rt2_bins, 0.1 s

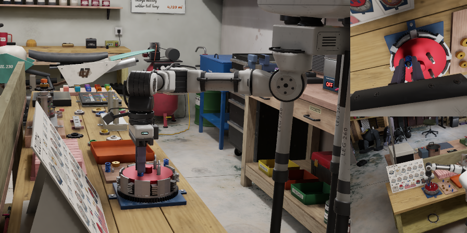R 749 46 93, 0 0 -100, -20 -98 0, 16. Base. Camera 1221 1221 511, -43 -88 -22, -90 43 2

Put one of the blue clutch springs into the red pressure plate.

0 128 128 128 128 128 128 183 128 128 128
